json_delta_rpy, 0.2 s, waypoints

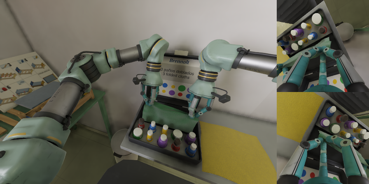R 476 -87 136, -26 0 -97, 0 100 0, 8, tips 0 -7 147, 16 9 147, -7 7 148. L 474 112 143, -26 0 -97, 0 100 0, 1, tips 0 3 148, 3 -8 148, -13 -7 145. Base. Head 20 36. Camera 109 30 475, 76 28 -59, 34 -94 0

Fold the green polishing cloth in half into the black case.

{"right": {"position": {"x": 20.4, "y": -0.1, "z": -0.4}, "rotation": {"roll": -0.1, "pitch": -3.4, "yaw": 0.0}, "grip": 0.03, "thumb": {"thumb_x": 0.0, "thumb_y": 2.9, "thumb_z": -1.3}, "index": {"index_x": 0.1, "index_y": 0.2, "index_z": 0.1}, "middle": {"middle_x": 1.9, "middle_y": -3.6, "middle_z": -1.4}}, "left": {"position": {"x": 20.4, "y": 0.0, "z": 0.6}, "rotation": {"roll": 0.3, "pitch": -3.6, "yaw": 0.0}, "grip": 0.00, "thumb": {"thumb_x": 0.0, "thumb_y": -11.8, "thumb_z": -6.4}, "index": {"index_x": -10.1, "index_y": 11.8, "index_z": -8.1}, "middle": {"middle_x": 8.0, "middle_y": 3.9, "middle_z": -3.7}}}
